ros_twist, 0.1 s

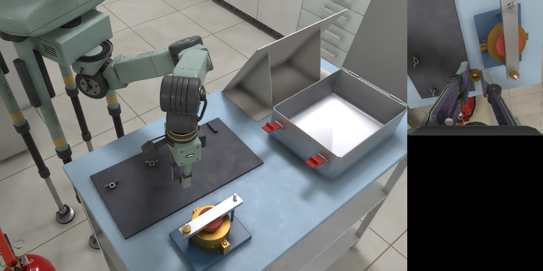R 717 -223 184, -1 0 -100, 81 -58 -1, 18. Base. Camera 1025 -643 862, -36 59 -72, 85 53 1

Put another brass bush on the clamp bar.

twist: {linear: {x: 0.211, y: 0.092, z: -0.003}, angular: {x: 0.00, y: 0.00, z: 0.00}}
gripper: {position: 0.011}
cmd_vel: {linear: {x: 0.000, y: 0.000}, angular: {z: 0.00}}
